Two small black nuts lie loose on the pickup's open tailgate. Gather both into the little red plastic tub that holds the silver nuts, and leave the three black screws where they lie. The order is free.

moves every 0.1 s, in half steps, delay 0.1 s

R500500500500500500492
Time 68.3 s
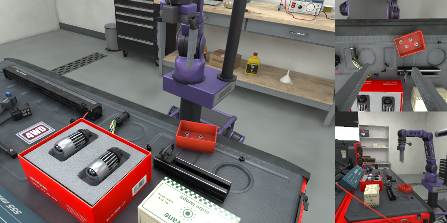C533 R506563408500600500579500439080e522499494

R492504502
R476508504500498500486
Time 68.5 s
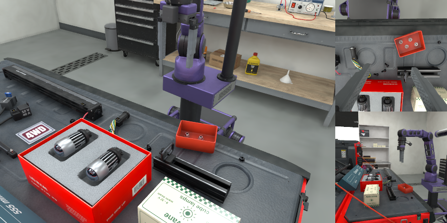C533 R506563408500600500579500439072e522499494

R453518509500494500500
R429528513500490500492
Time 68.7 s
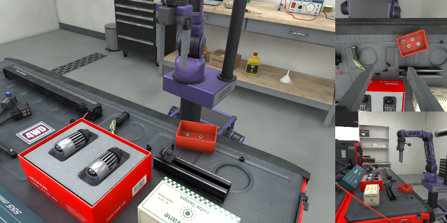C533 R502564408500600500580500440064e522499494

R412534514500486500500
R404538516500484500492
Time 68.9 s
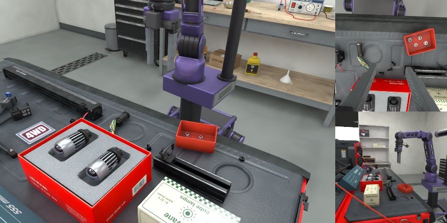C533 R494568410500600500582500443056e520500494

R401538517500482500500
R401538517500480500492
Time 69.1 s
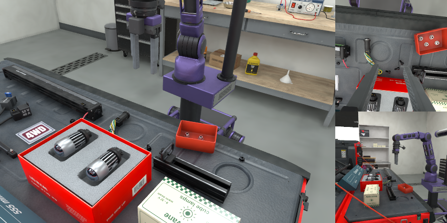C533 R483572412500600500586500449048e517500493

R402538518499480502500
R402538518499480502492
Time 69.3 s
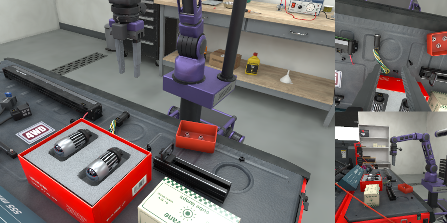C533 R472576414501600500590500456040e514501491

R402538518500480500500
R402540515500478500500
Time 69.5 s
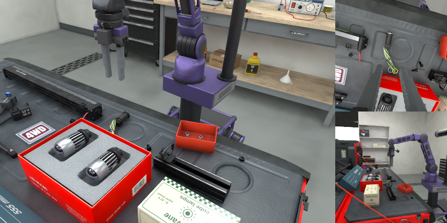C533 R461580416500600500593500463032e510503489

R404544516499478502500
R406548515499480502500
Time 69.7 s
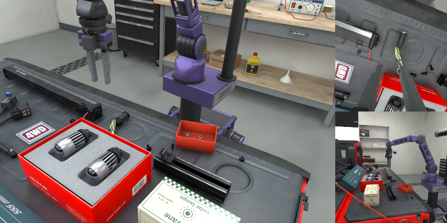C533 R451585418501600500596499471032e504505487

R412556514502482501500
R417564513500482500500
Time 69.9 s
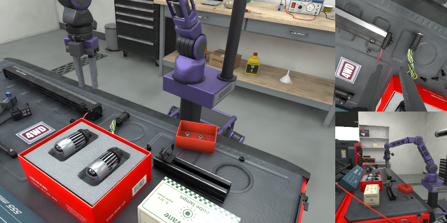C533 R440590419501600500598499478032e499508484

R427572512499482502500
R437580511499484502500
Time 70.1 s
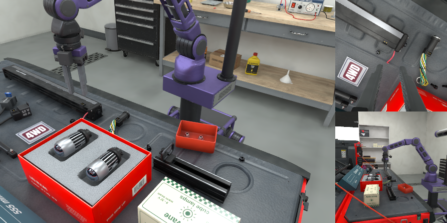C533 R432598421501600500599499485032e493512482

R455580508499486502500
R474572505499490502500
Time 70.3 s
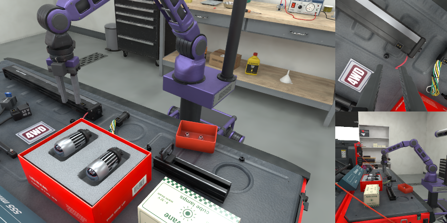C533 R425607422501600500600499491032e487516480

R489554503
R496536500500498500500
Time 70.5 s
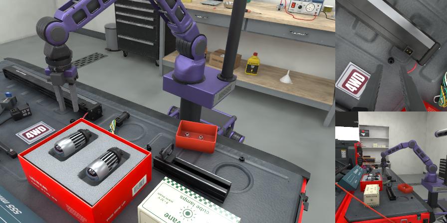C533 R423614422500600500600500494032e484518478

R499518502
R500506500
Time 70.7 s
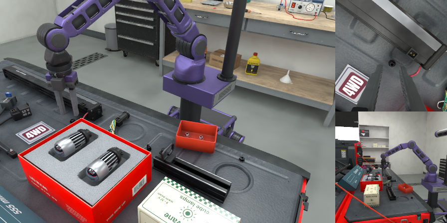C533 R423618422500600500600500495032e482520478

hold
hold
R500500500
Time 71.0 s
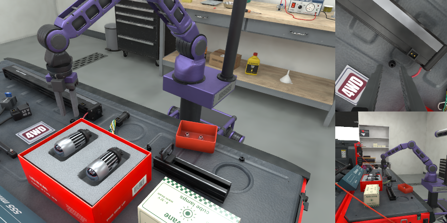C533 R423618422500600500600500495032e482520477

R502506501500498500500
R503516499500494500500
R503524499500492500500
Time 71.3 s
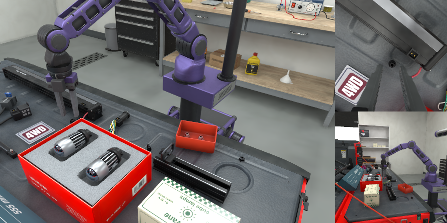C533 R423618422500600500600500495032e482520477

R503526499500494500500
R500520500
